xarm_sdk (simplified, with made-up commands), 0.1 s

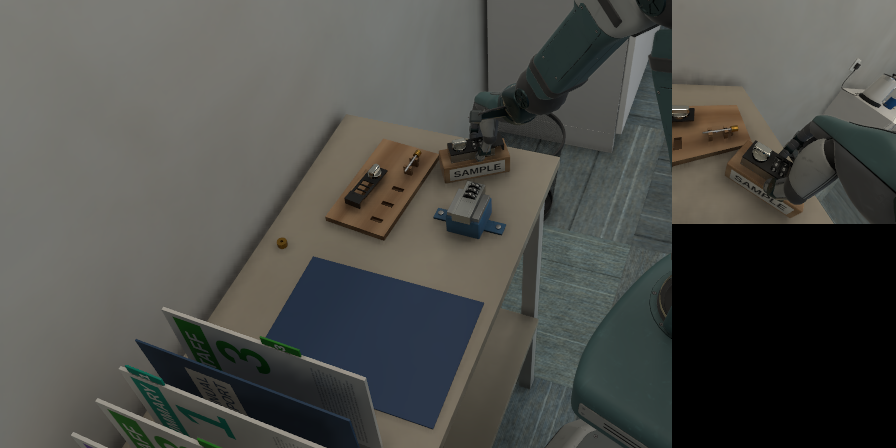R 531 -125 57, 18 22 -96, 78 -63 0, 21, tips 15 21 124, 15 70 125, 6 44 71. Base. Camera -109 666 1008, 55 -39 -74, -70 -69 -16
arm.set_servo_cartesian([530.7, -124.6, 57.1, -179.9, -16.6, 51.0])
arm.set_gripper_position(182)
arm.move_thumb(15.3, 21.4, 124.3)
arm.move_index(15.5, 70.2, 125.4)
arm.move_middle(6.2, 43.9, 70.8)
base.move(0.0, 0.0, 0.0)

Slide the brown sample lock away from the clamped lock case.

arm.set_servo_cartesian([530.7, -124.5, 57.1, -179.9, -16.6, 51.0])
arm.set_gripper_position(193)
arm.move_thumb(15.4, 20.9, 124.3)
arm.move_index(15.4, 72.6, 125.4)
arm.move_middle(6.3, 43.8, 74.1)
base.move(0.1, 0.0, 0.0)
